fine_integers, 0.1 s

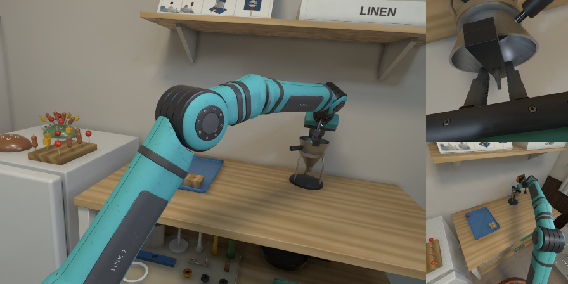R 977 -430 206, 69 6 -72, -9 100 0, 25. Camera -147 -384 439, 91 31 -27, 34 -94 9
97679,-42982,20644,-1053,23698,444,2519

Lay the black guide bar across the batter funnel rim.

97664,-42986,20525,-1047,23676,443,4118
